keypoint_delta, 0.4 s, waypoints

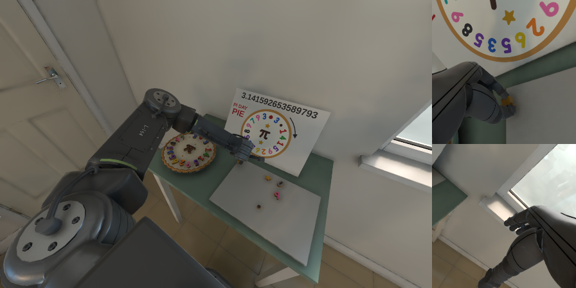R 527 262 123, 0 100 0, 57 0 82, 81, tips 13 -10 103, 18 89 104, 3 90 105, -11 90 102, -24 88 86. L 119 556 462, 0 100 1, -17 0 -98, 3, tips 13 -30 104, 13 -53 105, 5 -37 59, -8 -34 53, -18 -33 48. Base. Camera 590, 0 69 72, 100 0 0

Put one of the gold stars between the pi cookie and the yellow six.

R499500500501499500501499500 L428449506497500506503500495t501493498i501507498m500500497r500499497l500499498 B500500500
